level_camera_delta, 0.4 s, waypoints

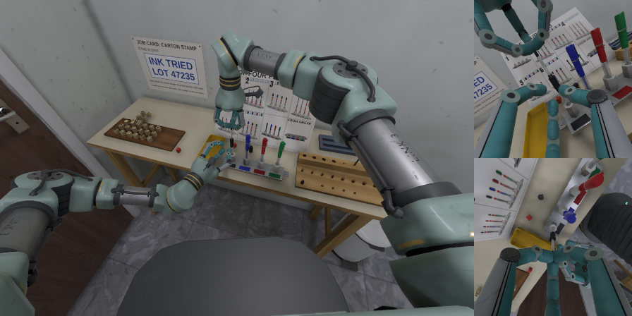R -19 410 503, 0 100 0, -29 0 -96, 0, tips 0 -7 132, 7 3 132, -7 4 132. L -47 482 466, 53 0 85, 85 0 -53, 22, tips 0 19 146, 17 -10 145, -16 -9 145. Base. Camera 594, 0 75 66, 100 0 0

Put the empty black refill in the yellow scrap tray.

R500423499500500500500t500503497i494497495m506496495 L518418526500501500502t500502501i501500501m498499501 B500500500
